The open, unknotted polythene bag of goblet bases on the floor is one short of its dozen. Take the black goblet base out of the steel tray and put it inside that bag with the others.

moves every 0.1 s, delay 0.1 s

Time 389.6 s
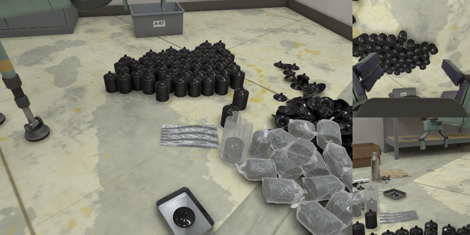C539 R467566492496598520401498487120e451527394

hold
R501502496500499498500
R502506490500498496500
R503512481499497493500
R505517474498495490500
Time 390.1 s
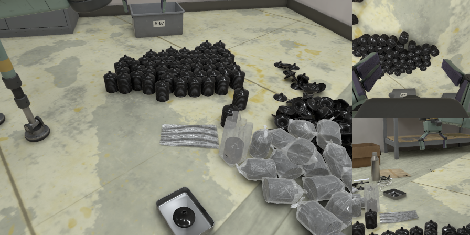C539 R467568489499598520401502485120e450527391

R507523466497493487500
R508526460497492485500
R508529455496491484500
R508530453495491483500
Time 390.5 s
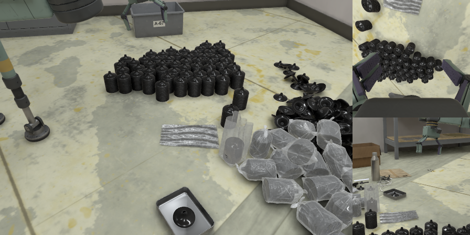C539 R470578475517597517405520475120e448528378

R509530454495491484500
R509530454494491485500
R509531453493491487500
R509530454493492488460
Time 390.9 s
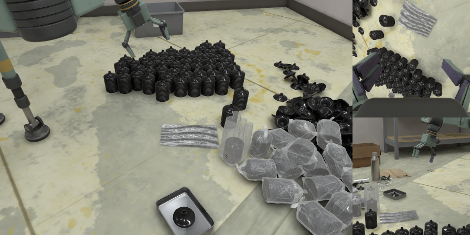C539 R474590455536592513417539460120e440531360

R510530454492492488460
R510531453491492488460
R510531454491492490460e476508470
R510531453491492491460
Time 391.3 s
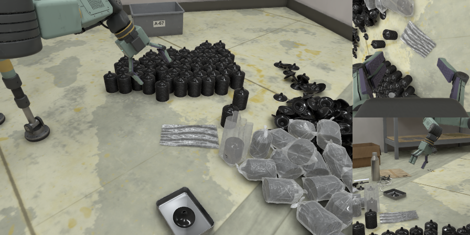C539 R478603436551586508430546446102e431533346

R510531454491492492460
R510530454490492493460
R510531453490492494461
R510530454490493495500
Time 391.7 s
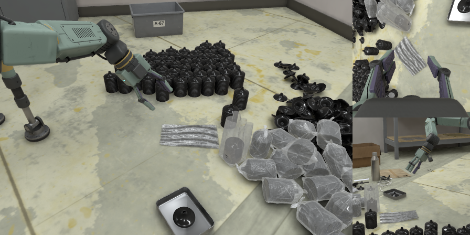C539 R483616417559581504442545432065e421536335

R510530454490493496500
R511530453489493497500
R511530453489493499500
R511529454489493501500
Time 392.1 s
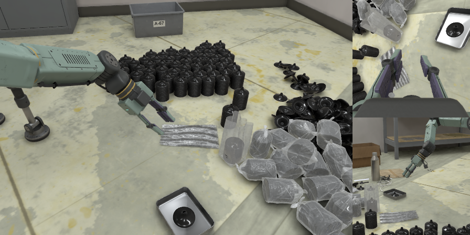C539 R487629398563577498452538421040e413537329

R512529452489493502500
R511529454489493503500e495505497
R511529455489494505500e492516494
R511529455489494507500
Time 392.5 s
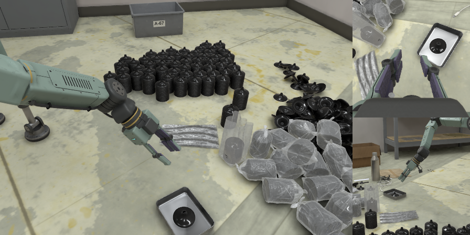C539 R492641378561579492460522411040e410537327

R511527456489494508500
R511524461490494508500
R508518470493496507500
R505512480495497505500
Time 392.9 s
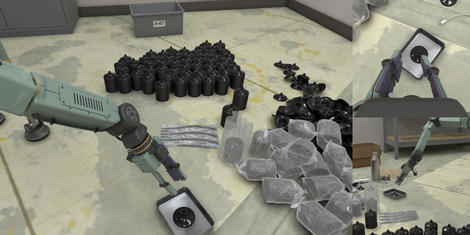C539 R497652361553583485466505406040e413539328

R503507489497498503500
hold
hold
hold
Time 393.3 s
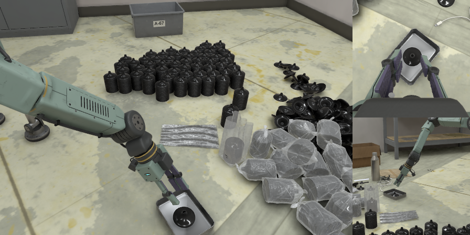C539 R498655357551585484469500405040e416537331

R502504499501501503490e504500503
R504510497502500506500e508502506
R506517496503500510500e514505511
R508522495504500513500e518508515
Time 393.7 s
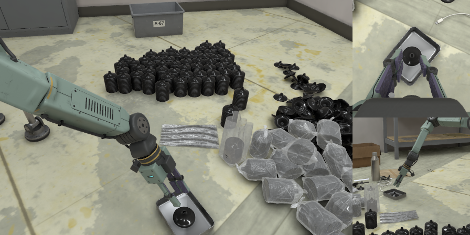C539 R499656357547587484468500405036e417538332

R509525495505500514500e516516514
R508524495504500512500e509526509
R504523498503500507500e501529503
R501519500501500503500e497528500
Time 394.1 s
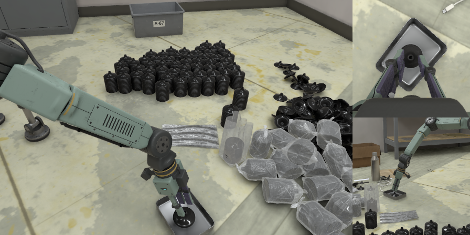C539 R502667354529595490468500405030e423545337

R500515500e494523498
R500511500e494516498
Re496509498
hold
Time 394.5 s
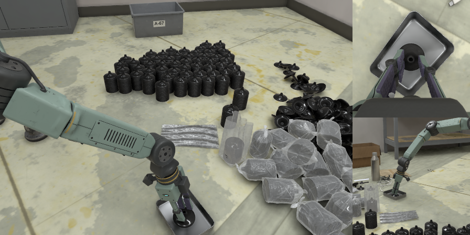C539 R502673354528596491468500405030e422554337

R500500500
R500500500500500500479
hold
hold
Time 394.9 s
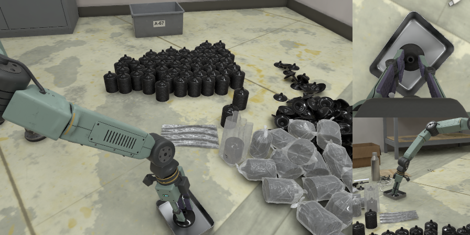C539 R502673354528596491468500405028e421555337

hold
hold
hold
hold
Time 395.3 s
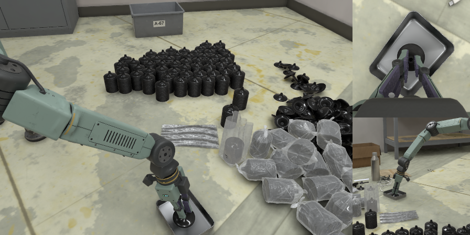C539 R502673354528596491468500405012e421555337

R500500500500500500497
R500500500500500500497
hold
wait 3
R500493500e495500496
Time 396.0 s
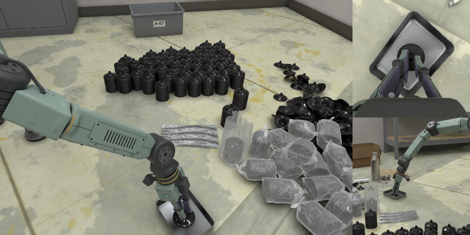C539 R502673354528596491468500405011e421555337

R501485500e490499492
R502472502500500499500e490488490
R503463506500499497500e493479490
R510456514499497493500
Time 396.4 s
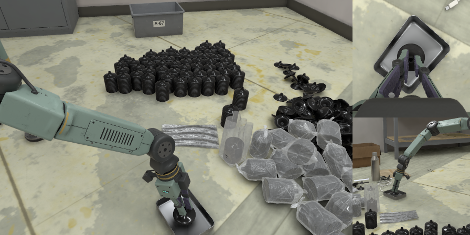C539 R503669354528596491468500405011e419554334

R516457523498495489500
R520458529497494486500
R521460531497494485500
R522460532497494484500
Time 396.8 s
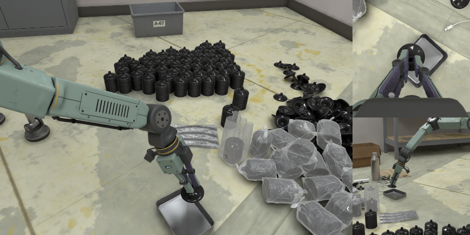C539 R508649363542590490474502403011e417543332

R522461532497495485500
R524464534497495486500
R527468537498494487500
R529474539498494489500
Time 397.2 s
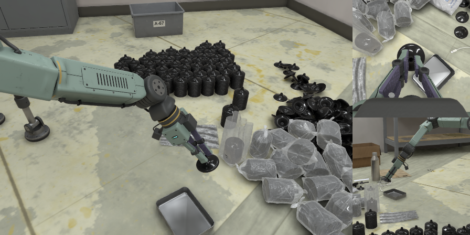C539 R516635375559580490481502402011e419540333

R532477540498494490500
R533483541498494492500
R535486542498494494500
R535490543499495495500
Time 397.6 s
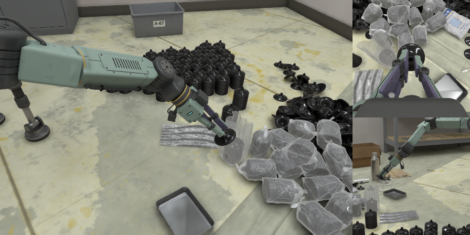C539 R530623393572569494491501400011e427542340

R535492543499495496500e527502535
R533496539499495497500e525501536
R529497534500495498500
R521500524
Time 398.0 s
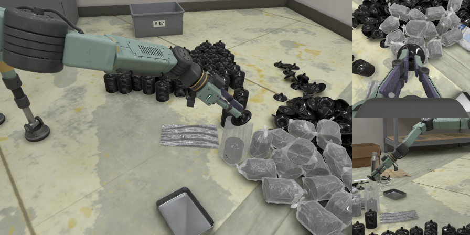C539 R543620409576565498497500400011e438543355

R514500516500498499500
R507500507
R502500503500499500500
hold
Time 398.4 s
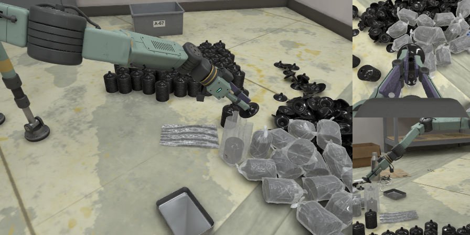C539 R551620419577564501502500400011e442544363

hold
hold
hold
R499507500
R497513500
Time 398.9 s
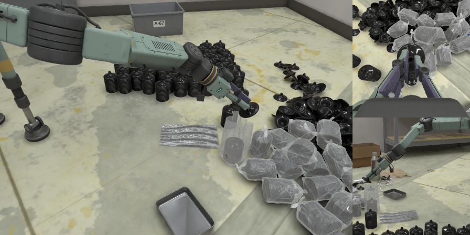C539 R551620418577564501502500400011e442544363

R494518500500500502500
R493517499500500503500
R491515499500500506500
R489512500500500509500
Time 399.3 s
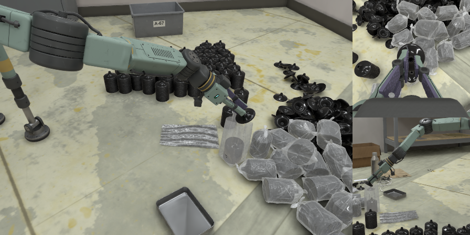C539 R549627418575567501502500400011e442547363

R488507500500500511500
R487505500500500514500
R487504500499500517500
R489504500499500519500
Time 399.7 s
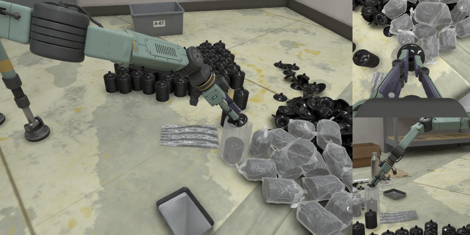C539 R544630418562578501502500400011e443544364

R495507500500500519500
R503510501500500518500
R509514501500500515500
R513515500500500511500
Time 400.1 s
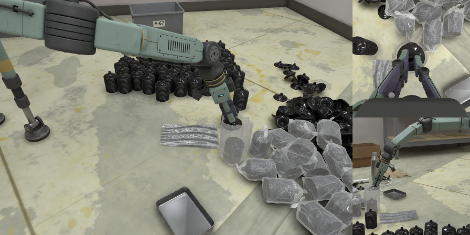C539 R543633418542591501502500400011e446544372

R514517500500500508500
R514519500500500505500
R510521499
R507522498500500501500
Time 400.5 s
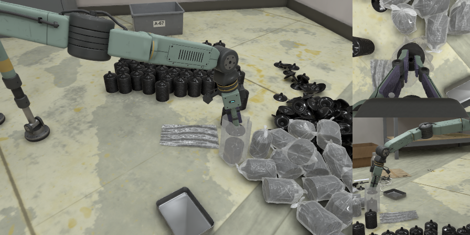C539 R549641418529596501502501400011e450553386

R504521498
R502519499
R501517500
R501515501
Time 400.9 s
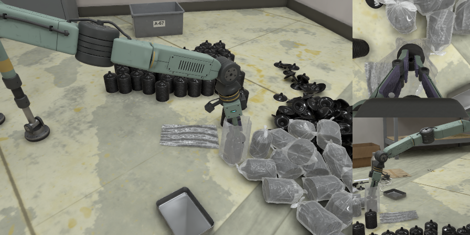C539 R550649418529596501502501400011e449561395

R501512500
R500510499
hold
hold
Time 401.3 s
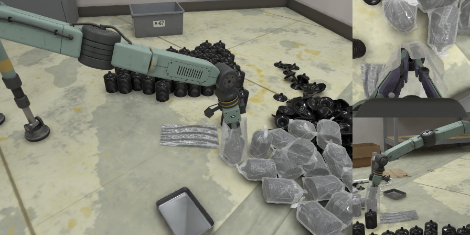C539 R550654418529596501502501400011e449565399

R500500500
hold
hold
hold
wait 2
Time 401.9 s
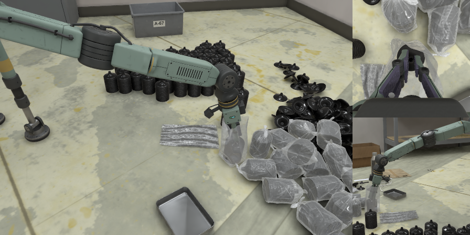C539 R550654418529596501502501400011e449565399

R500500500500500500510
hold
hold
hold
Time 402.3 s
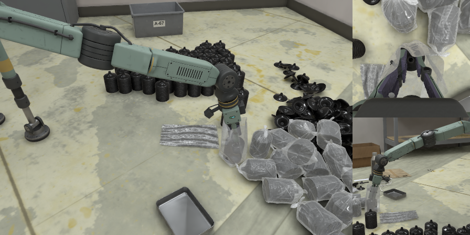C539 R550654418529596501502501400022e449565399

hold
R500495500
R500489500
R501478500
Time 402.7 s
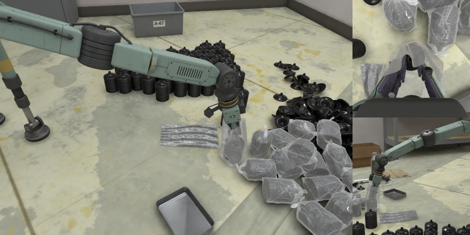C539 R550653418529596501502501400021e449565399

R500469500
R500462500
R500460500500500500500
R499459501500500499500
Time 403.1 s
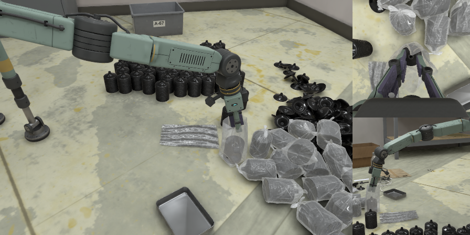C539 R550640418529596501502500400021e450557390

R498458500500500498529
R495459500500500495500
R491461500500500491500
R489468499500500490500
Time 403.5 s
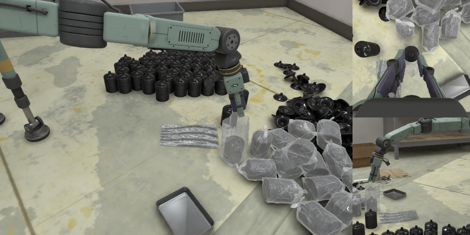C539 R549622418535594500502500400030e449544381

R491479500501500493500
R495489501501500496500
hold
hold
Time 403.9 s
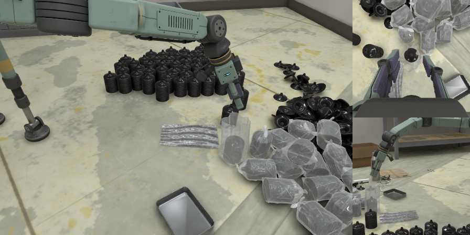C539 R545614418544590501501500400050e446534370

hold
hold
R500500500
hold
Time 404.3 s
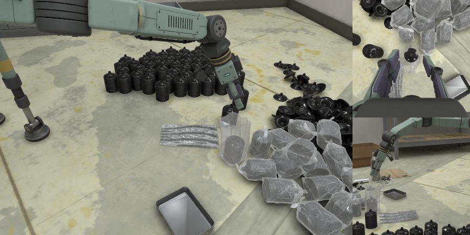C539 R545614418544590501501500400050e446534370

hold
hold
hold
hold
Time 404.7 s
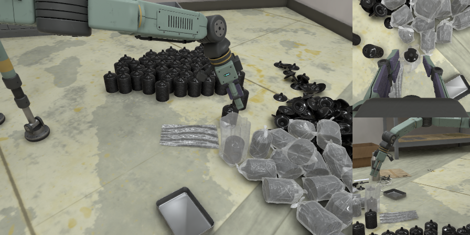C539 R545614418544590501501500400050e446534370

hold
hold
hold
hold
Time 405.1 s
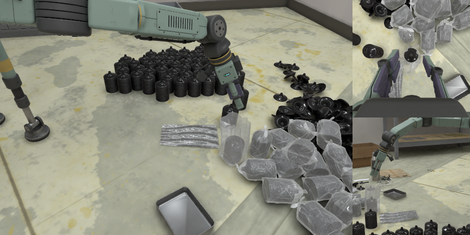C539 R545614418544590501501500400050e446534370

done
